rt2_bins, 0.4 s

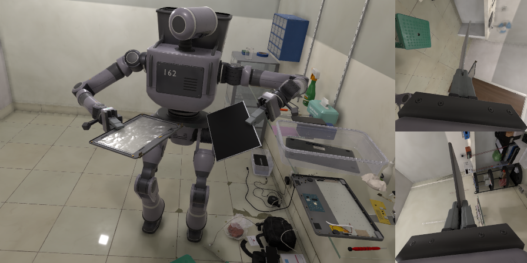R 534 -139 114, 70 71 7, 3 8 -100, 10. L 493 337 201, 60 -63 -49, 29 -40 87, 3. Camera 1502 262 645, -89 -10 -45, -16 98 9

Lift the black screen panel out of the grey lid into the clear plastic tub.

0 144 101 147 126 130 116 255 104 199 136 143 138 178 255
